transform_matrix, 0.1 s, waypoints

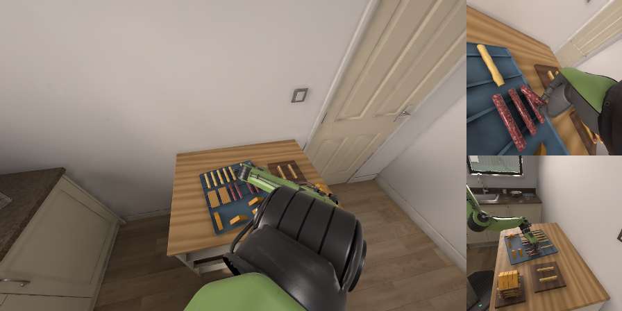R 290 -564 59, -18 -11 -98, -5 -99 12, 3, tips 15 34 124, 16 60 125, 7 44 67, -10 41 59. Base. Head -52 46. Camera 99 -64 799, 43 -55 -72, -79 -61 0
matrix: 0.983 -0.049 -0.179 0.290 -0.069 -0.992 -0.105 -0.564 -0.172 0.116 -0.978 0.059; gripper: 0.003; thumb: 0.015 0.034 0.124; index: 0.016 0.060 0.125; middle: 0.007 0.044 0.067; ring: -0.010 0.041 0.059
base: 0.000 0.000 0.000
head: -0.909 0.805

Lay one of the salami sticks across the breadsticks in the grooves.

matrix: 0.982 0.106 -0.155 0.276 0.080 -0.984 -0.162 -0.583 -0.170 0.146 -0.975 0.060; gripper: 0.000; thumb: 0.015 0.039 0.123; index: 0.016 0.055 0.124
head: -0.892 0.806
